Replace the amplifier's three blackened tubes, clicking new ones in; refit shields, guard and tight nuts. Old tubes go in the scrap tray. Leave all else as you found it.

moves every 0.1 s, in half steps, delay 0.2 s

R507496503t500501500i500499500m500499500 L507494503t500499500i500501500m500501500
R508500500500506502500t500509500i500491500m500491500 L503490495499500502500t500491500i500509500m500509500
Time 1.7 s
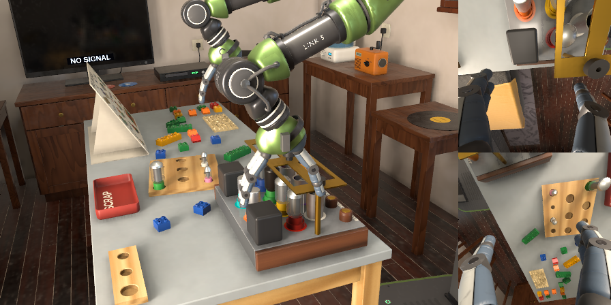C522 R495581557500600500401500488126t500425646i512574647m488574647e558495569 L520599439500600500599500512126t500575645i512426647m488426647e576501456

R508504500501514504500t500512500i500488500m500488500 L496484484497498505500t500488500i500512500m500512500
R512514497501524504500t500511499i500489499m500489499 L485476473494494512500t500489500i500511500m500511500
R514520497499534506500t500510499i500490499m500490499 L475466463492490518500t500489500i500511500m500511500
R518522496500542508500t500511500i500489500m500489500 L468460466491484523500t500489500i500511500m500511500
R519524495500548508500t500512500i500488500m500488500 L465456475491480525500t500489500i500511500m500511500
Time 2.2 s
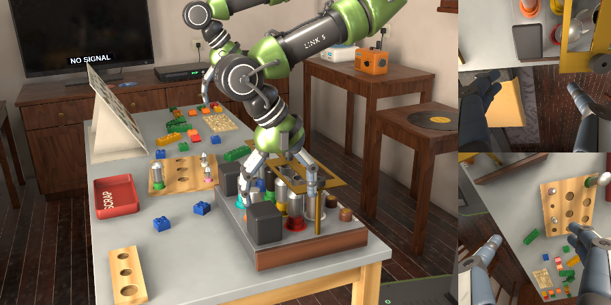C522 R495583557498600501400498498102t500440645i512559647m488559647e559498570 L517597436495600498599505515103t500561646i512441647m488441647e579504455

R522524497501550506500t500512500i500488500m500488500 L467458489492478527500t500489500i500511500m500511500
R524522498501550506500t500512500i500488500m500488500 L472460504494476526500t500489500i500511500m500511500
R527520500501550504500t500512500i500488500m500488500 L476462520496474526500t500489500i500511500m500511500
R531520501501550504500t500512500i500488500m500488500 L481464531497472523500t500489500i500511500m500511500
R535516500499550504500t500512500i500488500m500488500 L485466542501472522500t500489500i500512500m500512500
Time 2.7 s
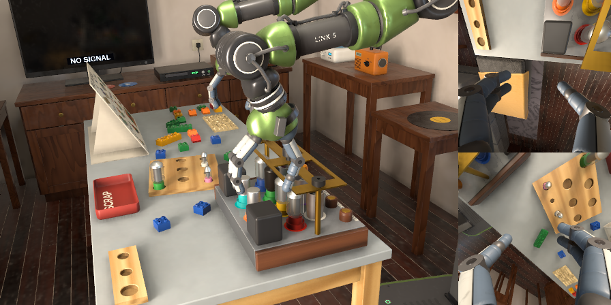C522 R498588556494600503405494531066t500458646i512541647m488541647e568510573 L510589433479597491593522528069t500543646i512458647m488458647e587513456

R539514501499550504500t500512500i500488500m500488500 L491468551503470520500t500488500i500512500m500512500
R546512502499550502500t500506499i500495499m500495499 L499470560505470519500t500498500i500501500m500501500
R552510502498548500500t500521494i500484496m500484496 L505472567506468517500t500486497i500511498m500511498
R559508505500548500500t500505499i500496499m500496499 L513474573509468514500t500495500i500505500m500505500
R563504506500550500500t500517495i500486497m500486497 L519476580511468512500t500486496i500511497m500511497
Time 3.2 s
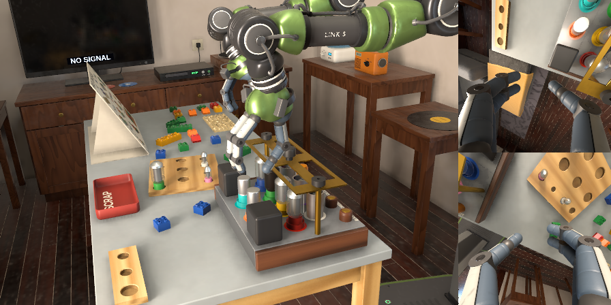C522 R506591556494600505422492562032t500476644i512525645m488525645e581521576 L507583443469594486581534547043t500530646i512470647m488470647e595521462

R569500506498550500500t500492503i500504502m500504502 L526480584514468509500t500474489i500522493m500522493
R578498507498550500500 L535482588515468505500t500503501i500499501m500499501
R586496507498550500500 L542486591517468502500
R592492507498550500500 L548490592516468498500
R598490508496550501500 L554494590518470496500i500495501m500495501
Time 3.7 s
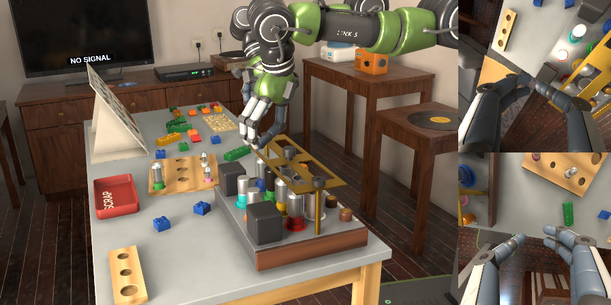C522 R519592557496600506447492584031t500475645i512523646m488523646e599532579 L512579460466593487567533567023t500520644i512480646m488480646e605528468

R605486509496548501500 L557496587517472492500
R611486509496548501500 L563498584516472490500
R615482508496550501500 L566502581515474486500
R619480509496550499500 L570504578515474484500
R621478509496550499500 L571506576514474482500
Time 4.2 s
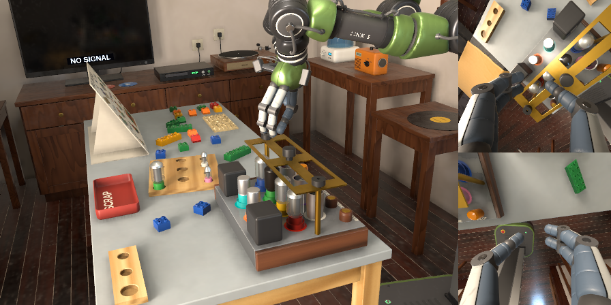C522 R540590559497600505478494597033t500474646i512524646m488524646e624539582 L523578477473596491553523582034t500526646i512475647m488475647e614533472

R624476510496550499500 L574508573514476480500
R625476510496550499500 L577508568513476478500
R626476512496548499500 L577510564513478476500
R626476512494548499500 L575510559511478475500
R611478511496544499500 L565510549507482478500
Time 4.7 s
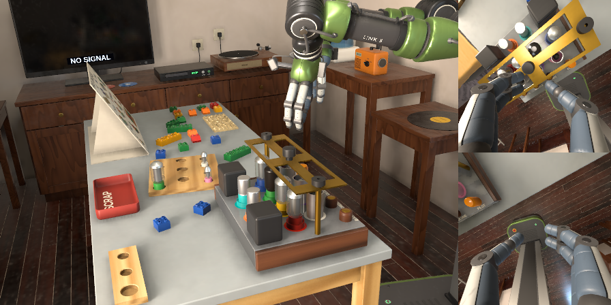C522 R564585561499600503513497599033t500474646i512524646m488524646e653538585 L538580492488599496540508591034t500526646i512475647m488475647e623536475

R593480509495536497500 L552508537506486482500
R561486506498524499500 L535506525504492489500
R533492503 L519502512503496493500
L507500504
hold
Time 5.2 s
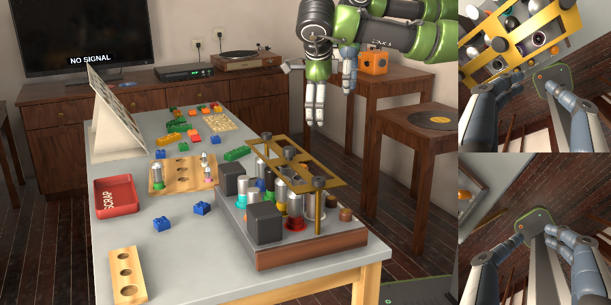C522 R581582563500600500535500594033t500474646i512524646m488524646e673533587 L548582499499600499532501595034t500526646i512475647m488475647e627537476

hold
hold
hold
R506498501 L504498499
R506498501 L504498499
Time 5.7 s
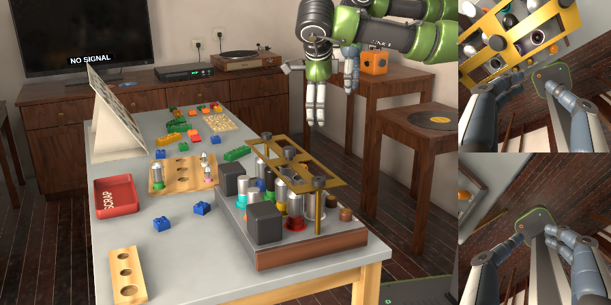C522 R581582563500600500536500593033t500474646i512524646m488524646e673532587 L548582499500600500532500595034t500526646i512475647m488475647e627537476

L504498499
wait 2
B500500501
B503497507
B507491517
B513485529
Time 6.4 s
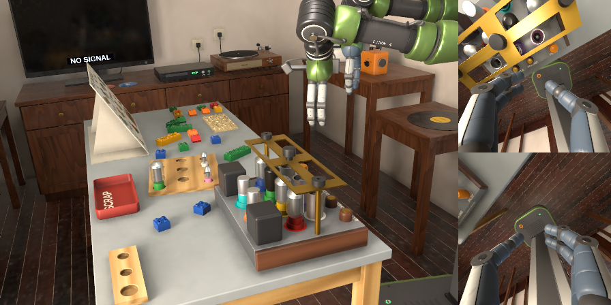C522 R582582563500600500535500594033t500474646i512524646m488524646e673532588 L548582499500600500531500595034t500526646i512475647m488475647e628537476

L497500505 B518480540
B523475550
B526471559
B530468567
B533466573
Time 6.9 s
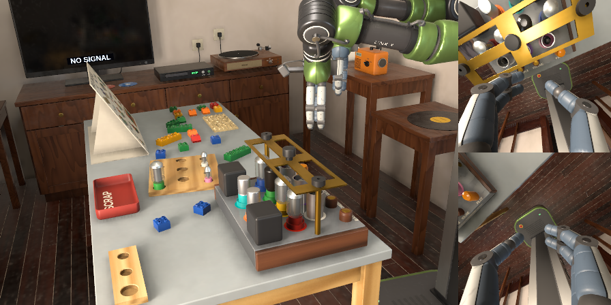C522 R569582560500600500522500597033t500474646i512524646m488524646e653532598 L544581492500600500518500598034t500526646i512475647m488475647e625537481

B535463578
B536462580
B536462581
B536463580
B535464577
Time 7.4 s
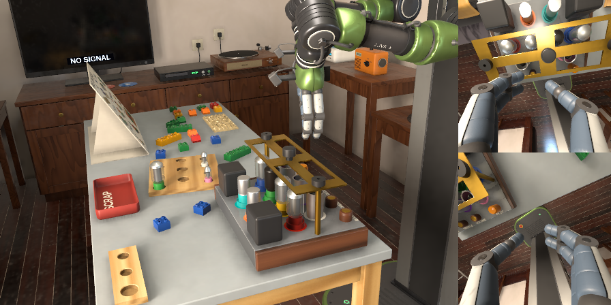C522 R543582548500600500495500600033t500474646i512524646m488524646e613532608 L538581476500600500491500600034t500526646i512475647m488475647e619537487

B533466572
B529468566
B525472559
B521476549
B517481539
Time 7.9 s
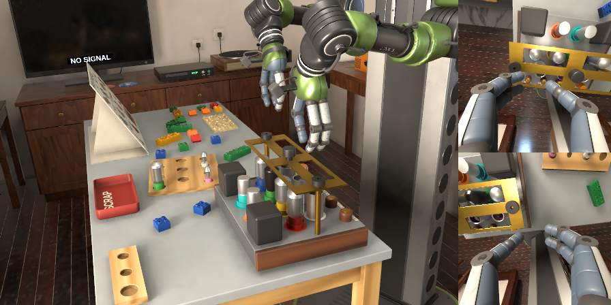C522 R522582530500600500469500595033t500474646i512524646m488524646e576532607 L536582459500600500465500594034t500526646i512475647m488475647e613537492

B512486528
B507492517
hold
hold
hold
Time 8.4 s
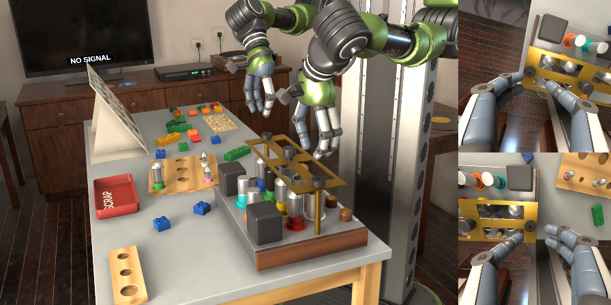C522 R515582521500600500458500591033t500474646i512524646m488524646e563532604 L537582452500600500455500589034t500526646i512475647m488475647e610537493

hold
hold
hold
R500506500500510500500 L502514500500508500500
R504510499500520500500 L505530497500516500500
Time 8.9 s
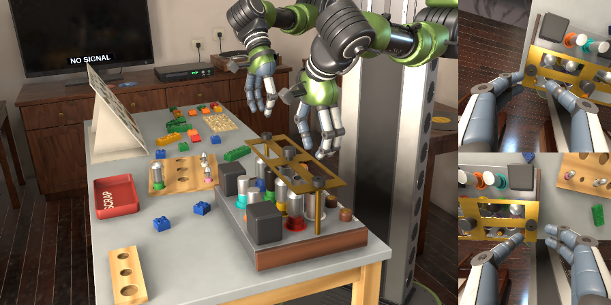C522 R516582521500600500459500591033t500474646i512524646m488524646e563532604 L538582453500600500455500589034t500526646i512475647m488475647e610537493

R508518498500532500500 L509548496500526500500
R510522498498540500500 L509560494500530500500
R509526496498546500500 L507558496500526500500
R507526496498550500500 L506550499500520500500
R505528495500550500500 L504540499
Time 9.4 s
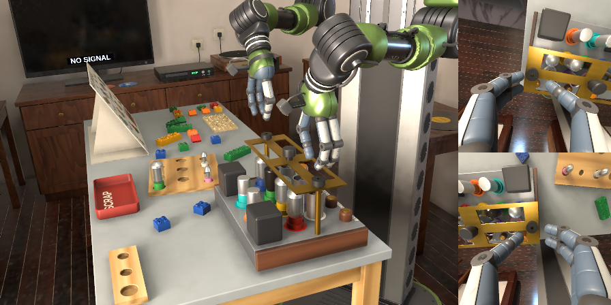C522 R517585521500600500475500597033t500474646i512524646m488524646e563531608 L538589452500600500467500594034t500526646i512475647m488475647e609537491

R505526497500550500500 L502534500t500496500i500505500m500505500
R505528497500550500500 L500524502t500495500
R506528499498548500500 L500516502t500495500i500505500m500505500
R506526499498540500500 Lt500495500i500506500m500506500
R504524499498530500500 Lt500495500i500505500m500505500
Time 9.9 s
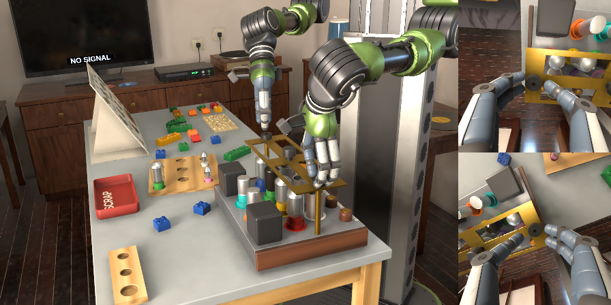C522 R518590520500600501509499600033t500474646i512524646m488524646e560529613 L539597451500600500473500596027t500522646i512479647m488479647e608536491

R502526500500518500500 Lt500494498i500504498m500505498
R502530500500510500500t500504500i500496500m500496500 Lt500483493i500512495m500513495
R502526500t500505500 Lt500474486i500520491m500521490
R502518501t500505500i500495500m500495500 Lt500472485i500522491m500523490
Rt500505500i500495500m500495500 Lt500474487i500520492
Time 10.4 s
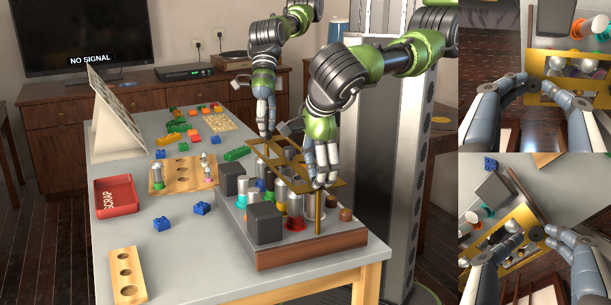C522 R518596519501600500526500597030t500476646i512523646m488523646e557529614 L539598451500600500473500596018t500518645i512483646m488482646e608536491

Rt500505500i500496500m500501500 Lt500474486i500520491m500524490
Rt500502500i500499500m500499500 Lt500475487i500519492m500523490
Rt500509497i500494498m500492498 Lt500474487i500520492m500524490
Rt500516492i500488495m500486495 Lt500472485i500521491m500525489
Rt500519491i500485494m500484494
Rt500520490i500485494m500484494
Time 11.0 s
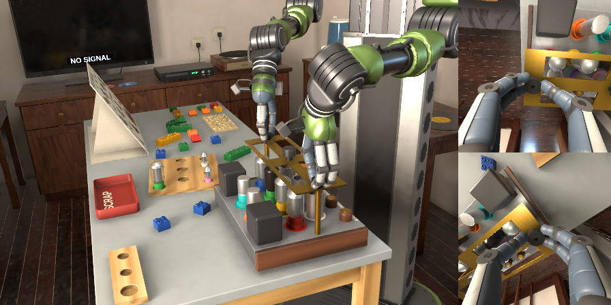C522 R518598519501600500526500596018t500483645i512517646m488518646e557529614 L538598451500600500473500596017t500517644i512485646m488482646e608536491

R502498501500494502500t500520491i500485494m500483494 L504498501500496500500t500473486i500520491m500524489
R503498503500468502500t500519491 L504496501500468502500t500475487i500519492m500523490
R503498503500436502500i500485495m500484494 L506496501500436502500
R505496503498406500500 L506496501500404502500t500476489i500517493m500522491
R507496503498382500500t500522489i500485494m500482493 L508496500500380502500t500477489
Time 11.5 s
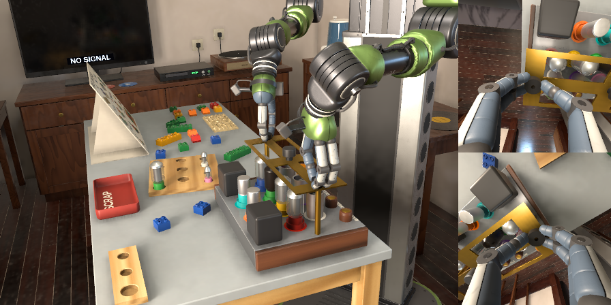C522 R518598519500600501514499599016t500483644i512515645m488517646e559530613 L538598451500600500461500592017t500517644i512485646m488482646e610537492

R507496503498364499500t500524489i500484494 L508496500500364500500m500521491
R507496503498352499500i500485494 L506496501500354502500
R507496503498348499500 L506496501500350502500i500515494m500520492
R505496503498352499500 L507496503500352502500
R505496505499362496500t500518492i500489495m500487495 L505496503499362502500t500482492i500511495m500515494
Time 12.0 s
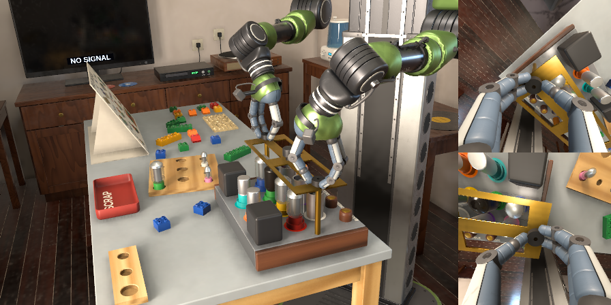C522 R519598519499600500432499573016t500483644i512515645m488517646e559534601 L539598450501600500404501527017t500518644i512486646m488483646e621540502

R503496503499400496500t500506498i500496499m500496499 L503496503499400504500t500494498i500504499m500505499
R503496503500446498500t500499500i500501500m500501500 L503496503497448505500t500501500i500499500m500499500
R503496503500514498500t500498500i500501500m500502500 L501496504499516502500t500501500i500498500m500498500
R502498501502572500500t500497500i500503500m500503500 L501498504500572500500t500502500i500497500m500497500
R500498502502616500500t500497500 L501498504500614500500t500502500i500497500m500497500
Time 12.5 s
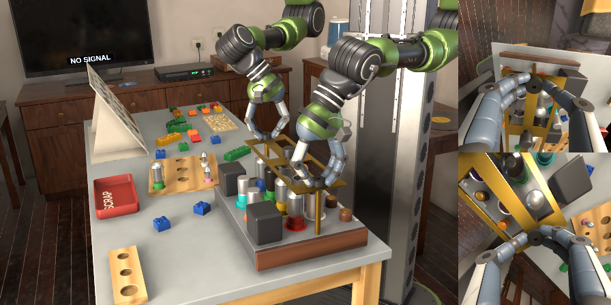C522 R519598519500600499403500522020t500481645i512517646m488519646e554537593 L539597450500600500405500469021t500521645i512484646m488481646e626540507

R500498500500638500500t500498500 L501498504500638502500m500497500
R500498502498648500500i500501500 L501498504500648502500t500500499
R502498500498650500500i500503500m500501500 L500496502501650504500t500500499
R500498500498642500500t500499500m500502500 L500496502500640502500
R500498498496626501500t500498500i500503500 L500496500502626501500
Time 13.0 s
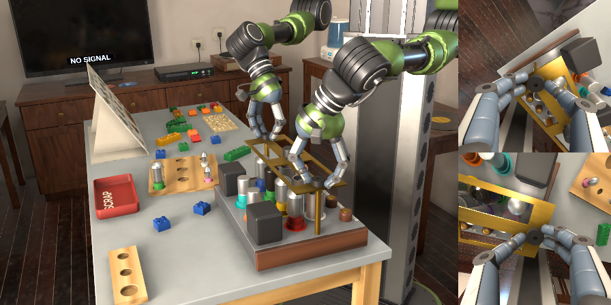C522 R519598520500600502455498589025t500478645i512520646m488521646e561533605 L540598451501600499416501554027t500523645i512481646m488478646e618539500

R500496498494610501500t500498501i500498501m500497501 L500496502502612501500t500499501i500502500m500503500
R500496498495580503500i500496501 L500498502502582500500t500498501i500504500m500505500
R501496498m500495500 L500498502502546500500t500497501
R504498499498494500500i500498500m500498500 L500498502500494500500t500496500i500499500m500505500
R504498501500448500500t500507498i500496498m500495498 L500498502500448500500t500498499i500502499m500502499
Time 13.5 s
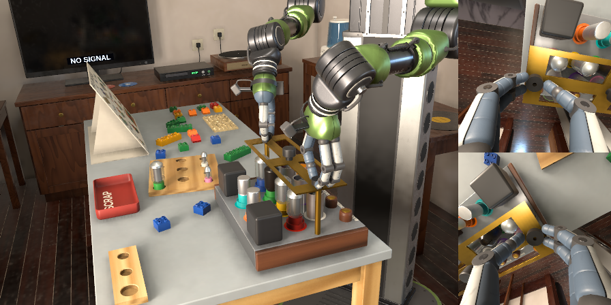C522 R518598520500600500523500597026t500476646i512519647m488519647e557529615 L539597451500600500470500595023t500522645i512483646m488482646e609537492

R504498501500414500500t500515495i500490496m500488496 L502500501500414500500t500491496i500508497m500506497
R504498499498388500500t500522490i500484493m500483493 L502498500500386500500t500485494i500513495m500512495
R503498497498370499500t500522490i500484493m500482492 L502498500500368500500t500484494i500513496m500512496
R504496499498356499500t500522490i500484494 L502498500500356500500t500483493i500514495m500512496
R504496499498350499500t500521491m500483493 L502498500499350502500t500480491i500515494m500513495
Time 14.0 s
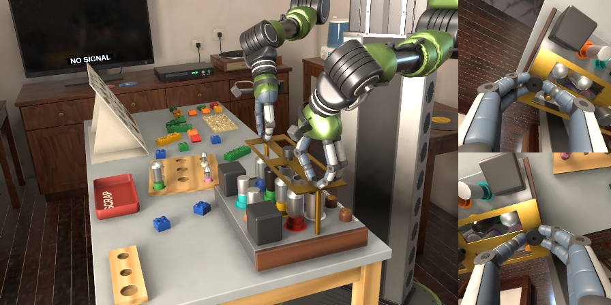C522 R519598520499600501470499595016t500481644i512514645m488515646e561531607 L539598451501600500425501566017t500519644i512485645m488485645e616539497

R504496501498352499500 L502498500499352502500t500478490i500516493m500515494
R504496501499358496500t500518493i500486495m500485495 L501498498497358503500t500481492i500514495m500513495
R504496501499392496500t500508497i500494498m500494498 L501496498497392505500t500492497i500506498m500505498
Rt500499500i500501500m500500499 L501496498497436505500t500501500i500499500m500499500
R502496501500504498500t500498500i500501500m500501500 L502498500499502502500t500502500i500498500m500498500
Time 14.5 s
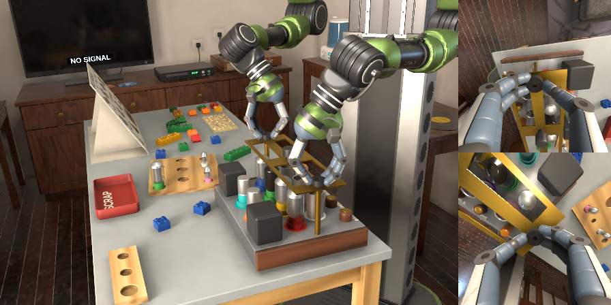C522 R519598520499600499404500529017t500481644i512515646m488516646e554537594 L539597451501600501403502476017t500519644i512485646m488485645e625540506

R502498500500564500500t500497500i500502500m500502500 L502498500498562500500t500503500i500497500m500497500
R502498500500610500500 L502500501500610500500
R502498500500634500500t500499500m500500499 L500498502500636502500
R502498501500646500500t500502500 L500498502500646502500
R500498502500650500500t500499501i500502500m500501500 L499496502501650504500t500503501i500499501m500499501
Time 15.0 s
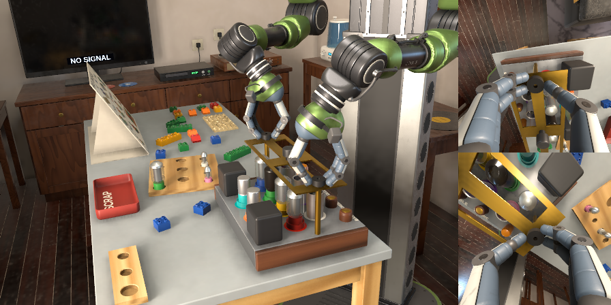C522 R519597519500600500421500561024t500478644i512518646m488519646e558535598 L540598451501600500401501511025t500524644i512482646m488482646e623540504

R500498502498644500500t500501502m500501501 L500496502501644504500i500503501m500503501
R500498500498630500500t500502502i500501501 L500496502502630501500t500502501
R500498498497616503500t500503501i500501501 L500496502502616500500t500499500i500501500m500501500
R500496498495586503500t500503498i500498499m500497499 L501498504502586500500t500491498i500505498m500505498
R500498498t500511495i500491497m500490497 L499498504502552500500t500482494i500513495m500511496
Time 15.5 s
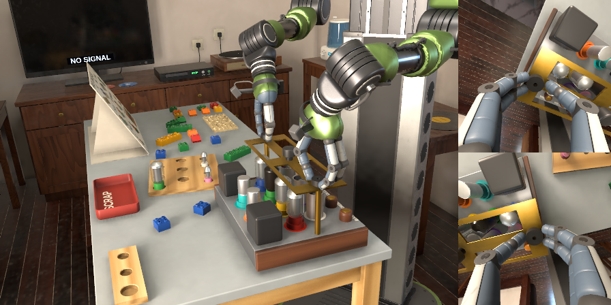C522 R519598520501600502503498600025t500478646i512520647m488520647e560530612 L540597451500600499451500587026t500526645i512482647m488483647e612538494

R502498500496522501500t500519491i500484494m500484494 Lt500476490i500519492m500517493
Rm500484494 Lt500484494i500516494m500512495
R502496500t500518492i500486495m500484494 Lm500513495
Rm500484494 Lt500483493i500519493m500515494
R502496501500490500500 L502498501500490500500t500482492i500519492m500516493
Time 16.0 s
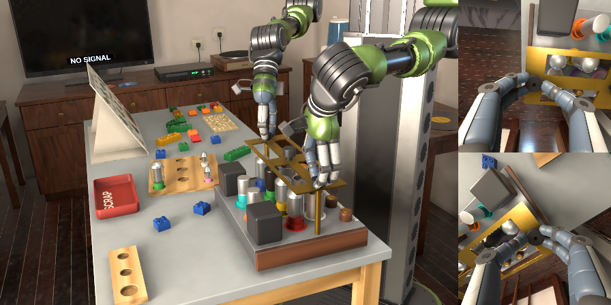C522 R518598519500600500525500597017t500483644i512516645m488517646e557529615 L539597451500600500472500596017t500519643i512484646m488486645e609537491

R502496501500462500500t500517493m500485494 L500498502500460500500t500484494i500518493m500514495
R502496501500432500500t500516494i500488496m500486495 L500498502500430500500t500485494i500516493m500513495
R504496501500402500500t500515494m500487495 L500496500500400500500t500490497i500512496m500509497
R504496501498378500500t500515494i500489496 L500498500500378500500
R504496501498362499500t500514495m500488496 L500498500500362502500t500491498i500510497m500507498
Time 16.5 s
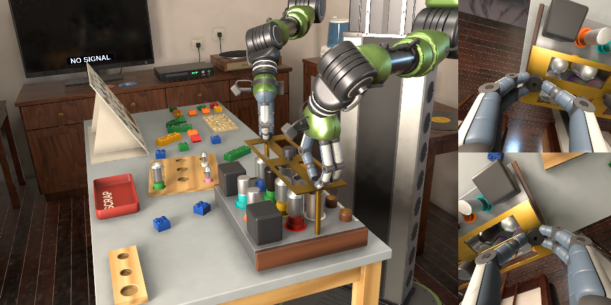C522 R518598520500600501496499600017t500482644i512515645m488517646e560530611 L539597451500600500445500584017t500519644i512485646m488486645e613538494

R504496501497354497500i500490497 L500498500499354502500t500491497
R504496501497352497500 L500498498499354502500t500489496i500510496m500508497
R502496501499356496500 L500498498499356502500t500487495i500511495m500509496
R502496501500372498500t500509497i500493498m500493498 L500498498499372502500t500491497i500508497m500506498
R502496501500410498500t500502499i500498499m500498499 L499498496497410503500t500498500i500502500m500501500
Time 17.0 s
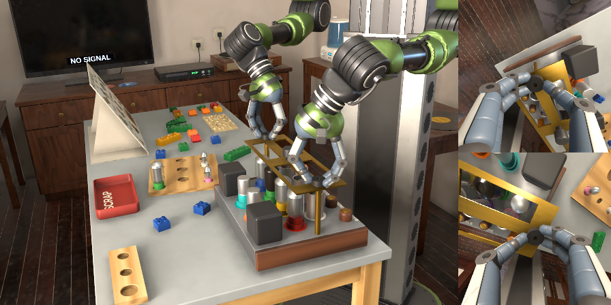C522 R519598520499600500416500554017t500482644i512516646m488517646e557535597 L539597451501600501400501502017t500520644i512485646m488487646e623540504

R502498501500460498500t500499500i500501500m500501500 L500498498497462503500t500501500i500499500m500499500
R502498501500528500500t500498500i500502500m500502500 L501498498499528502500t500503500i500498500m500498500
R502498500502582500500t500497500i500503500m500503500 L502500500500584500500t500504500i500497499m500498499
R502498500502622500500 L502500501500622500500i500498500
R502498500500640500500t500499500 L500498502500642500500i500498500m500498500
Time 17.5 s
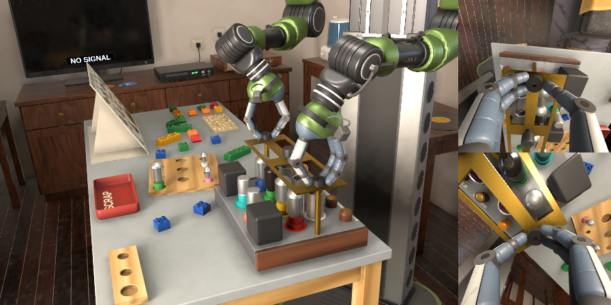C522 R519597520500600500407500536022t500479644i512518646m488520646e555537595 L539597451500600500402500482023t500523644i512482646m488483646e625540506

R502498500498648500500 L501498504500650502500m500499500
R500498502498650500500i500502500m500501500 L499496502503650503500
R500498502498638500500t500499500i500503500m500502500 L501496504503640503500t500499500i500496500m500496500
R500498500496624501500t500498501 L500496502502626501500t500499501m500495501
R500498498497606503500t500503501i500496500m500495500 L501496504502606500500t500497501i500505500m500503501
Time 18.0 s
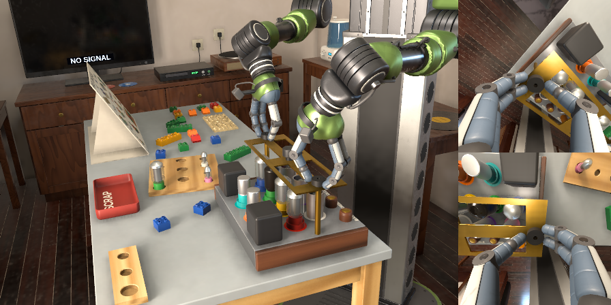C522 R519598520500600502477498597026t500478644i512521646m488522646e561531608 L539597451500600499430501571027t500524645i512480646m488481646e615539497

R499496496495574503500t500498501i500496501m500495501 L500496502502574500500t500497501i500505500m500503501
R501496498497534503500m500495500 L500498502502536500500t500496500i500505500m500505500
R502498500498484500500i500496500m500499500 L500498502500484500500t500495500i500501500m500504500
R504498501500442500500t500506499i500498499m500496499 L502500501500440500500t500499500i500501500m500501500
R504498501500410500500t500513496i500494497m500491497 L502500501500408500500t500495498i500505498m500504498
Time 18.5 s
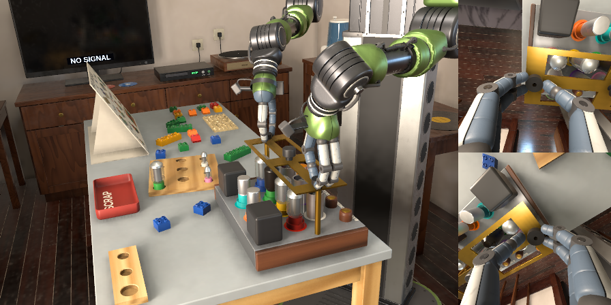C522 R518597520500600501521499598026t500476646i512518647m488519647e558529615 L539597451500600500469500595021t500520646i512482647m488483647e609537492

R504498499498384500500t500518493i500490495m500487495 L502500500500382500500t500491496i500509497m500508497
R504498499498366499500t500516493i500490496m500488495 L500498500500366500500t500486494i500511496m500510496
R504496499498354499500t500516494i500490497 L502498500500354502500t500485494i500511496m500510497
R504496499497350497500m500488496 L502498500499350502500t500484494i500511496
R504496501497352497500 L501498498499352502500m500510496
